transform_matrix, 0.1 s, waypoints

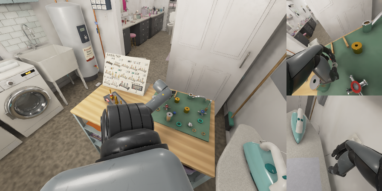R 527 -238 1108, 0 0 -100, 98 18 0, 34, tips 17 21 123, 26 72 125, 6 72 125, -15 72 121. L 376 674 922, 8 -6 -99, -46 -89 2, 5, tips 17 -30 107, 25 -60 109, 6 -45 66, -13 -42 58. Base. Head 77 43. Camera 70 81 1550, 17 72 -68, 97 -23 0
right matrix: -0.180 0.984 -0.001 0.527 0.984 0.180 -0.004 -0.238 -0.003 -0.001 -1.000 1.108; gripper: 0.034; thumb: 0.017 0.021 0.123; index: 0.026 0.072 0.125; middle: 0.006 0.072 0.125; ring: -0.015 0.072 0.121
left matrix: 0.886 -0.455 0.085 0.376 -0.451 -0.890 -0.060 0.674 0.103 0.015 -0.995 0.922; gripper: 0.005; thumb: 0.017 -0.030 0.107; index: 0.025 -0.060 0.109; middle: 0.006 -0.045 0.066; ring: -0.013 -0.042 0.058
base: 0.000 0.000 0.000
head: 1.339 0.743

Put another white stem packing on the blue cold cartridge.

right matrix: -0.180 0.984 -0.008 0.527 0.984 0.180 -0.002 -0.238 0.000 -0.008 -1.000 1.109; gripper: 0.035; thumb: 0.017 0.022 0.124; index: 0.026 0.073 0.125; middle: 0.006 0.072 0.124
left matrix: 0.946 -0.311 0.094 0.336 -0.308 -0.950 -0.045 0.696 0.104 0.014 -0.995 0.952; gripper: 0.000; thumb: 0.018 -0.034 0.106; index: 0.025 -0.056 0.108; middle: 0.006 -0.045 0.065
head: 1.330 0.743
